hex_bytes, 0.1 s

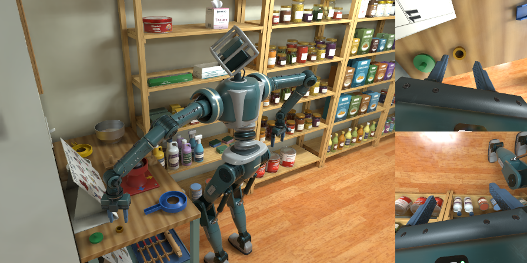R 560 995 1826, 0 100 -1, -72 0 -69, 110. L -332 907 972, 2 100 -2, 100 -2 -2, 52. Base. Camera 1751, 0 45 89, 100 0 0

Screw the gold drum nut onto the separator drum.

8008008008008008000008087F085C800800800880800800800
